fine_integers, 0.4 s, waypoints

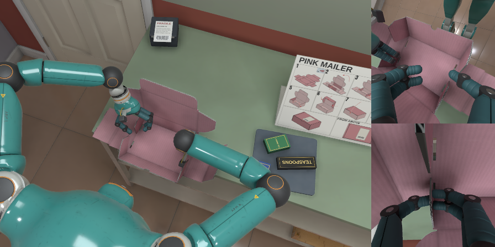R 469 -135 38, 32 -1 -95, 0 100 -1, 0, tips 0 -10 128, 12 4 131, -12 5 129. L 432 60 119, -26 -39 -88, -37 88 -29, 48, tips 0 39 138, 12 -27 131, -12 -26 131. Base. Camera 10 -302 1232, 41 17 -90, 35 -94 -2
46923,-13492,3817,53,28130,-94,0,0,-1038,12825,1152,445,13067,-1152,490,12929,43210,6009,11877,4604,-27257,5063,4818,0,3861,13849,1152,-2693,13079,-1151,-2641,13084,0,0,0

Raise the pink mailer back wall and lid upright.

46811,-13705,3208,79,28285,-195,0,0,-207,12350,1152,-633,12120,-1151,-168,12753,42504,7881,12377,6622,-24706,7136,2579,0,2553,12916,1152,-1648,13043,-1151,-1624,13062,1,-18,-6
